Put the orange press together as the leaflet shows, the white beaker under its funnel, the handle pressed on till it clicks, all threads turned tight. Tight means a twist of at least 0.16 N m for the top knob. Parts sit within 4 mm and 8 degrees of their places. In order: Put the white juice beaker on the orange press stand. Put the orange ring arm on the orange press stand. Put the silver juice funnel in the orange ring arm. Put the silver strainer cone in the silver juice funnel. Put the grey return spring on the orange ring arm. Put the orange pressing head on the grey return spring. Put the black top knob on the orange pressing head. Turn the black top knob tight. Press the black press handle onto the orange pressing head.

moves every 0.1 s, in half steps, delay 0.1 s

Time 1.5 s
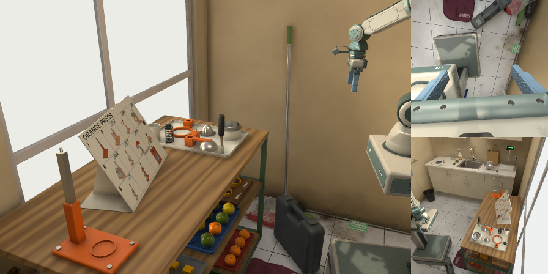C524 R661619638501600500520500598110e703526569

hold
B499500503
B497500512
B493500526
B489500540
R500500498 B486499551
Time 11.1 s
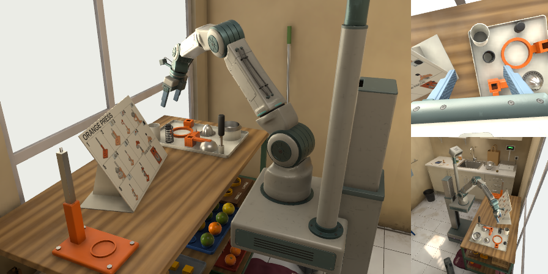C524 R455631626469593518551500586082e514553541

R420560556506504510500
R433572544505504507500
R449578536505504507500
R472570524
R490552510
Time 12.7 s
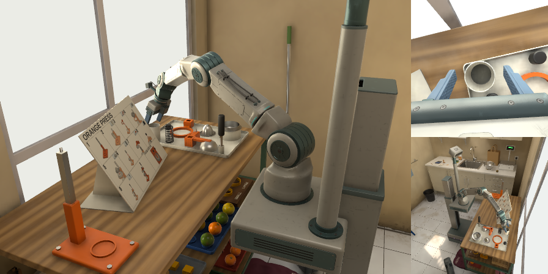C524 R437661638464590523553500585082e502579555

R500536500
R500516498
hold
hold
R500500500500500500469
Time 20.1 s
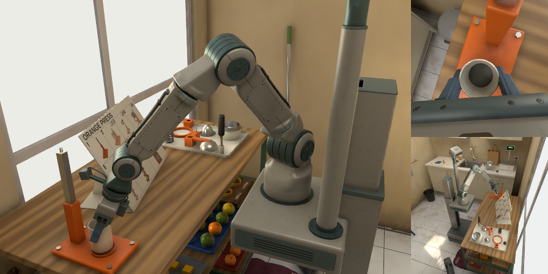C524 R426660447456590500502501600056e515548456

hold
hold
R502512502
R502526502500500498500
R502530502
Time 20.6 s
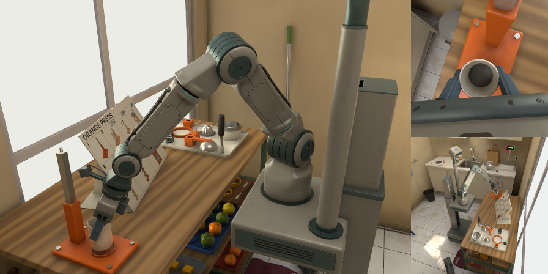C524 R426662447457590500502501600056e514549455

R500524502
R502514500
hold
hold
R500500500500500500500
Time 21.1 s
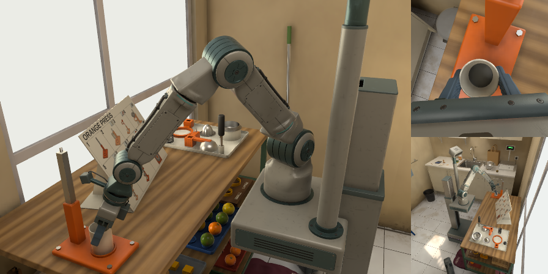C524 R426665447457590501502500600056e512550455

hold
hold
hold
R500500500500500500519
hold
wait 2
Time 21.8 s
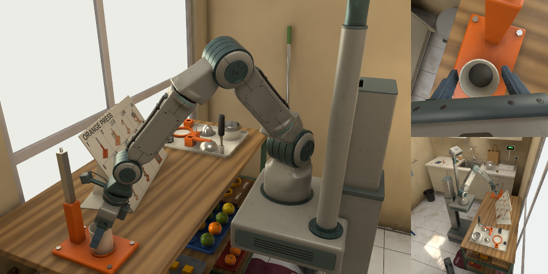C524 R426665447457590501502500600075e513550454

hold
R500486500498500500500
R500468500
R502444502
R502424500500498498500
R509408506
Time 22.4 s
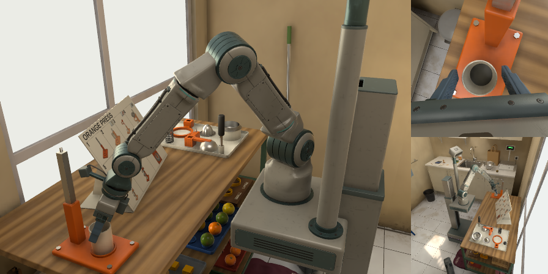C524 R426656447457590500502501600075e518545457

R515398514500500500500
R527396527
R538404541
R546420560
R551434573
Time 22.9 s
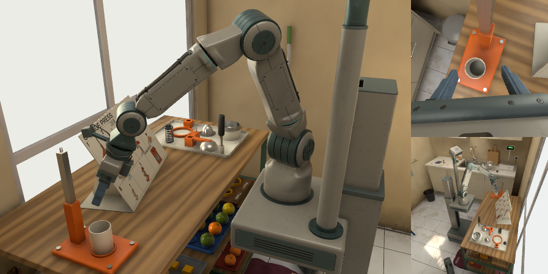C524 R433630454457590500501501600075e535533470

R554452586
R555464592
R552476598
R549484601
R546492603500502500500
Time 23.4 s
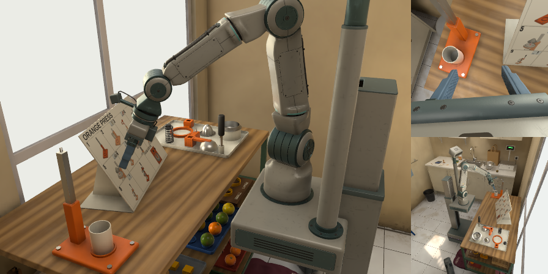C524 R447620479457590499501501600075e551526490

R546494605500508500500
R543498608502516500500
R539502609502526500488
R537506609502536502500
R535508608502544502500e526502520
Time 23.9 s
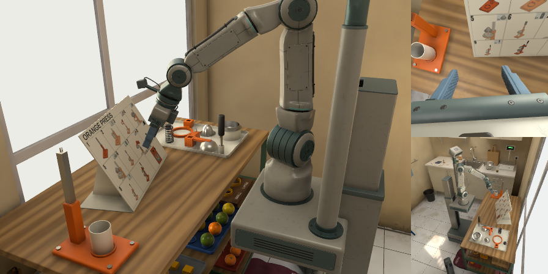C524 R457619504457590504513501599067e560525501

R533508608502546502500e516500512
R529510607502548502500
R527510607503550503500
R527512605503548503500
R527514607503548503500
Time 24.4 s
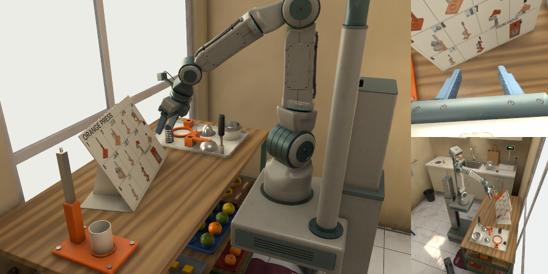C524 R466622533460589523552501585063e563525502

R527514609503548503500
R525514608503548503500
R525516608506548501500
R523516608506550501500
R521516607504550501500
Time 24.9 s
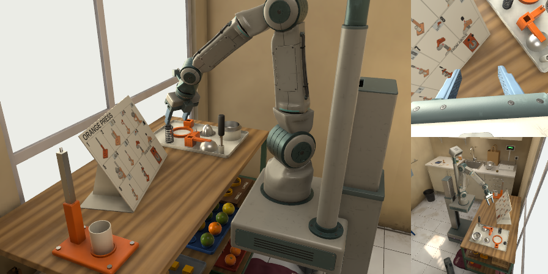C524 R473625562472587541584501554063e551526498

R521518607504548501500
R521520607506548501500e395534503
R519520605506548501500e395540513
R515518604504548501500
R517520606504548499500
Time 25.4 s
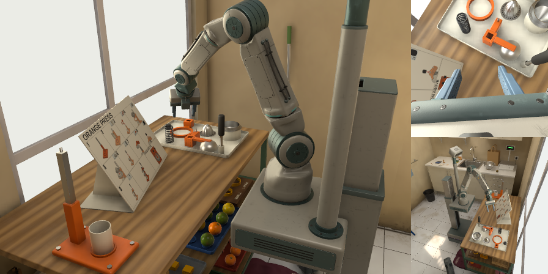C524 R478630590493585553599501512063e524533498

R515522606504546499500
R511524605504540499500
R510524609504532499500
R507526612502522500500
R504528610502514500500
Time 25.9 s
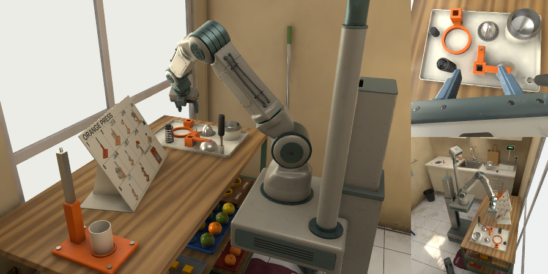C524 R482637622517583554596500471063e500553519

R502528609
R497528610
R496532610500500502500
R492536609
R486538606
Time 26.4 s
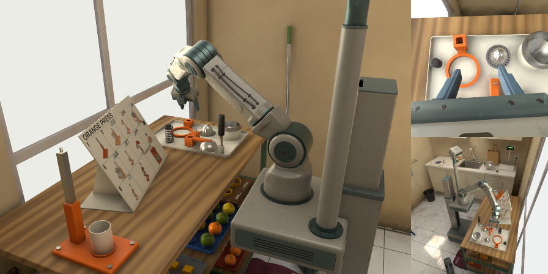C524 R481645651519583552594500466063e498572544

R483542603
R483552594
R481562582
R486558554
R490550526
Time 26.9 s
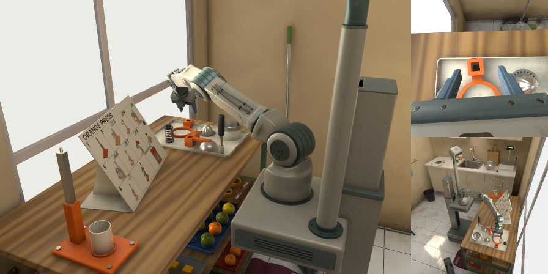C524 R477659676519583552594500466063e504601567

R492528508
hold
hold
R500498500
hold
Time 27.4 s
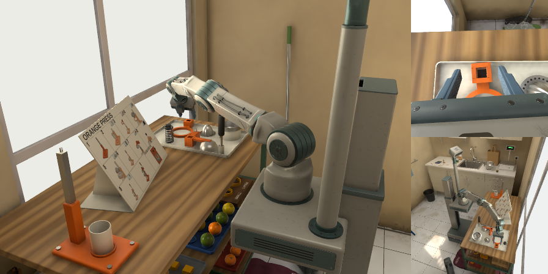C524 R476664678519583553594500466063e504605569

R502510498500498500500
R505522497500496500500
R503536497
R502544498
R502544500
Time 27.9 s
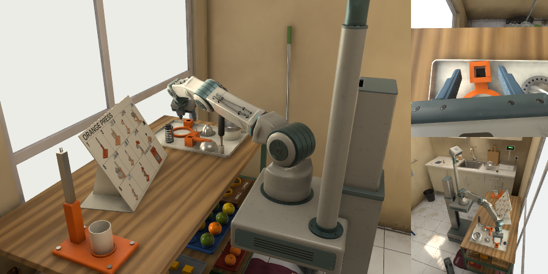C524 R477670677518583553595500468063e503606568

R500532500
R500516500
R500506500
hold
R500500500500500500464
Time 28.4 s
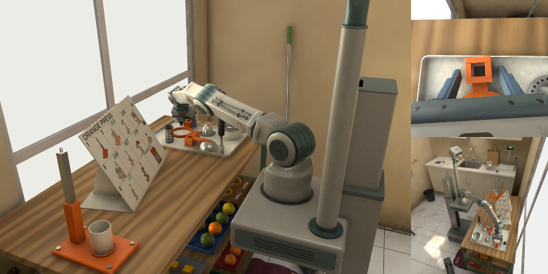C524 R477676677518583553595500468063e503609568

hold
hold
hold
hold
hold
R500480500
